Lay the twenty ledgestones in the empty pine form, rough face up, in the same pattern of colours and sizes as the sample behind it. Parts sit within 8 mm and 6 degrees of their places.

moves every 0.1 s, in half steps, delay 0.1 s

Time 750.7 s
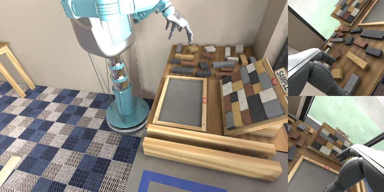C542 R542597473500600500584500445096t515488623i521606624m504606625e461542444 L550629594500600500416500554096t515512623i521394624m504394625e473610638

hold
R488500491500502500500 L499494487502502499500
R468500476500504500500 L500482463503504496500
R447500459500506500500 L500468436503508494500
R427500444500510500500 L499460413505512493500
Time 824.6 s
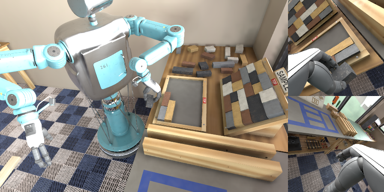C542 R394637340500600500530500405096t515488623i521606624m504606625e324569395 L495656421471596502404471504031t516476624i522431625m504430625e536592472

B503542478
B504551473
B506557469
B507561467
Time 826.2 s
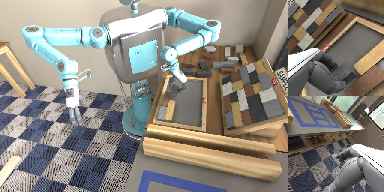C542 R414636384500600500506500400096t515488623i521606624m504606625e360569456 L532656439472596509408471527031t516476624i522431625m504430625e584592478

hold
hold
L500512500
L503526501
L501536502
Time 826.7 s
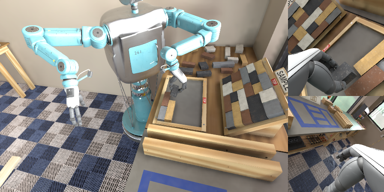C542 R415636384500600500506500400096t515488623i521606624m504606625e360569456 L532657439472596508408471527031t516476624i522431625m504430625e584593478

L498538501
L496534497
L496528497
L494520497
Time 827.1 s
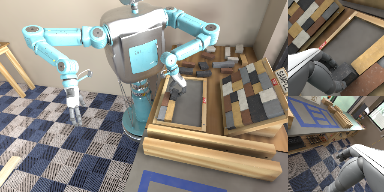C542 R415636384500600500506500400096t515488623i521606624m504606625e360569456 L532664439472596509408471527031t516476624i522431625m504430625e584597478

L495512496
L498508497
L500504500
L500504500t504473491
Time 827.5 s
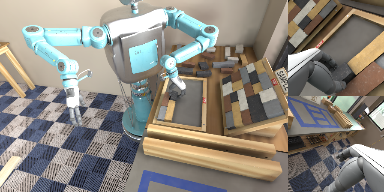C542 R415636384500600500506500400096t515488623i521606624m504606625e360569456 L531668438472596509408471527031t515476624i522431625m504430625e582599478

hold
hold
L500500500500500500500
hold
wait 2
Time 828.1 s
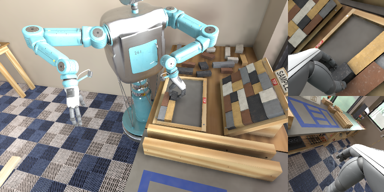C542 R415636384500600500506500400096t515488623i521606624m504606625e360569456 L531668438471595509409470527031t516476624i522431625m504430625e583599478

L500498500500500500500
hold
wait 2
Lt503474492i499518495m500509498
L500500500t501487497i499509498m500504499
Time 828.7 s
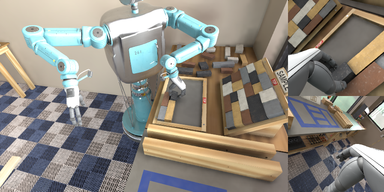C542 R415636384500600500506500400096t515488623i521606624m504606625e360569456 L531668438471595509409470527031t516476624i522431625m504430625e583599478

Lt500501500i500499500m500500499
Lm500499500
Lt500501500i500499500m500498500
Lt500501500i500498500m500498500
